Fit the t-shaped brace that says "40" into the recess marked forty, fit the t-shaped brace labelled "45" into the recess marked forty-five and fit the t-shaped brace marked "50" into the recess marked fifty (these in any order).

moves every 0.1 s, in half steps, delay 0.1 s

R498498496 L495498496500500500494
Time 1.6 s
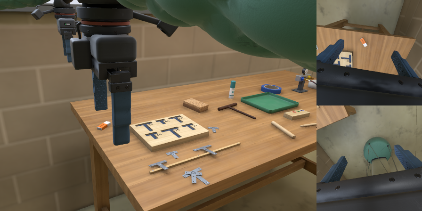C522 R482544334500600500540500409110e535506220 L423548466500600500459500591110e298510456

L497506497500504500500
L498522496500510500484
L504546493500520503500
L509568486499530504486
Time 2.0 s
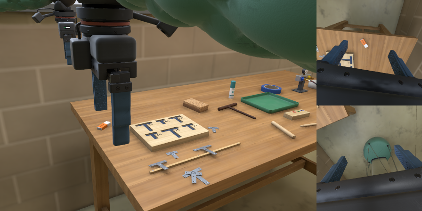C522 R482544334500600500540500409110e535506220 L423550466500600499462501593094e298510455

L518578481499534504500
L525570476500532503500
L528562472500530503487e560666531
L534556468500530503500e573680524
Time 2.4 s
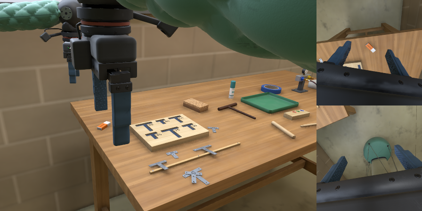C522 R482544334500600500540500409110e535506221 L429567462496600499486500599070e304523460

L542554462500532503489e590674516
L552552455501534506500e598658510
R500496497 L560548451501538506488e604626505
L567544446502540504500e601592502
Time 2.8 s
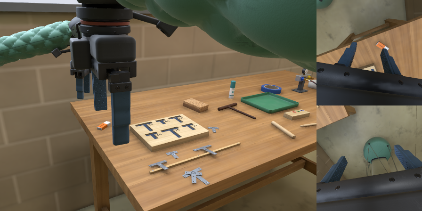C522 R482544334500600500540500408110e535506220 L438579454493600500511501599046e318554463

L566540448502538504500e591548505
L567534446502536504488e586518508
L568532445502538504500e589504508
L570528446503538503490e590498506
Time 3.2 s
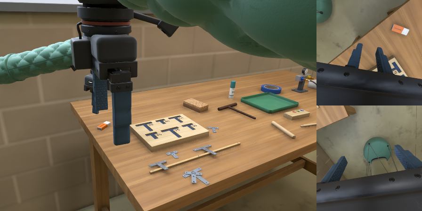C522 R482544334500600500540500408110e534506221 L453588444490599504538501592032e337565465

R498498496 L573526446503538503500e591492505
L578524442503540503500e597484504
L576520441503540503500e596474503
L575520443503538503500e598480497
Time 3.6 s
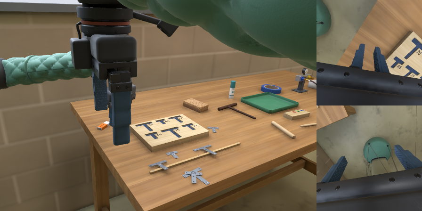C522 R482544334500600500540500408110e534506221 L470595432489599509563500578022e355563466

L575518443503538503500e599482493
L576516441503538503500e598496487
L576514441503538503500e602492483
L578514442504540501500e599488480
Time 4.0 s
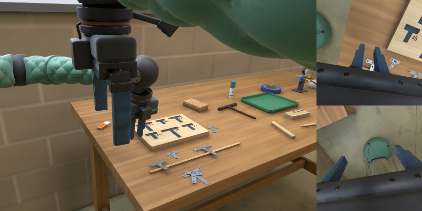C522 R482544334500600500540500409110e534506221 L486599421489598514582501557022e375558465

L580512444504540501500e598496474
L579514441504540501500e599512467
L579514441504538501500e597514463
L576512441504538498500
